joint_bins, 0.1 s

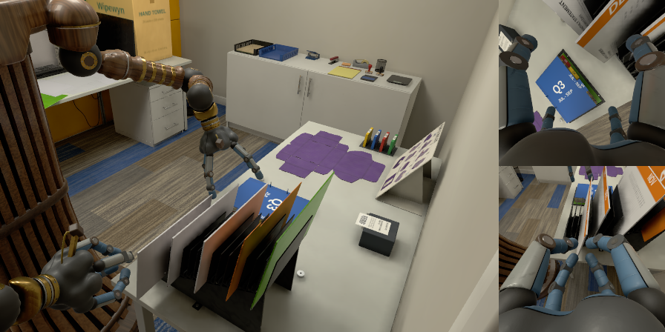R joints 84 83 -109 118 -42 45 -127, 538 -215 259, 10 88 -46, 69 -40 -61, 28, tips 0 -24 178, 24 0 179, 0 24 179, -24 0 179. L joints 67 70 -90 132 53 -86 140, 631 243 247, 46 -9 -88, -20 -98 0, 195, tips 0 110 179, 110 0 179, 0 -110 179, -110 0 179. Torso joints 350. Base. Camera 988 -654 896, -27 81 -53, 93 35 6

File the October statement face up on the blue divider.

125 129 126 127 130 125 135 36 128 128 128 128 128 128 128 128 128 128 128 128 128 128 128 128 128 128 128 255 128 128 128 128 128 128 128 128 128 128 128 128 128 128 128 128
